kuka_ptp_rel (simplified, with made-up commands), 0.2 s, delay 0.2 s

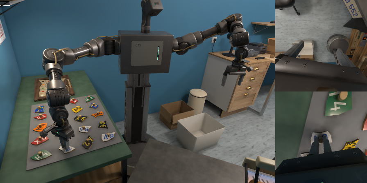R joints 90 53 -119 75 -62 7 -26, 530 -507 30, 0 0 -100, -64 -77 0, 14. L joints -12 118 6 120 -69 20 129, 360 522 257, 0 0 -100, 0 -100 0, 110. Torso joints 790. Base. Camera 1260 -301 718, -87 19 -46, 19 98 4

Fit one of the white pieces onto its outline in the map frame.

R: PTP_REL {A1 2.07, A2 1.05, A3 0.38, A4 1.80, A5 -2.07, A6 -0.06, A7 0.30}
R: GRIP(9.3)
L: PTP_REL {A1 0.15, A2 -0.07, A3 -0.09, A4 0.03, A5 -0.06, A6 -0.02, A7 -0.05}
